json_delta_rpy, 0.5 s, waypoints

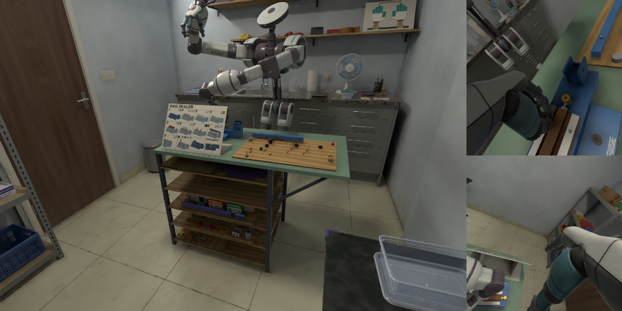R 650 -220 1494, 0 0 -100, 100 0 0, 119, tips 21 -14 152, 30 130 154, 6 130 155. L 607 -81 914, 11 -3 -99, 94 -31 11, 12, tips 24 -43 152, 34 -76 154, 8 -75 154. Base. Camera 1834 1043 1395, -70 -58 -41, -63 78 -4

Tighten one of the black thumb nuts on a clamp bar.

{"right": {"position": {"x": -0.5, "y": -0.5, "z": 0.3}, "thumb": {"thumb_x": 0.0, "thumb_y": 0.1, "thumb_z": 0.0}}, "left": {"position": {"x": -1.2, "y": -0.2, "z": -0.9}, "rotation": {"roll": 0.0, "pitch": 0.6, "yaw": -18.5}, "grip": 0.00, "thumb": {"thumb_x": -1.9, "thumb_y": -26.3, "thumb_z": -10.1}, "index": {"index_x": -2.4, "index_y": 13.6, "index_z": -4.6}, "middle": {"middle_x": -0.2, "middle_y": 11.8, "middle_z": -5.5}}}
